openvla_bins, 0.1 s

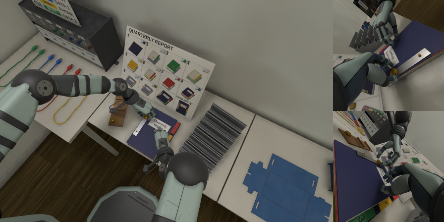R -34 111 825, -7 -3 100, -16 -99 -4, 16, tips 13 26 104, 20 55 106, 5 55 105, -8 33 56. L -98 22 860, 1 43 90, -94 -31 16, 25, tips 16 -21 104, 21 -59 106, 5 -58 104, -9 -35 49. Base. Camera 841, -2 -42 -91

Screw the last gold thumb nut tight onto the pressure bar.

128 128 128 128 128 128 128 128 128 128 128 128 128 128 128 128 128 128 128 126 126 123 128 126 124 103 128 128 128 128 127 128 128 128 128 128 128 128 128 128 128
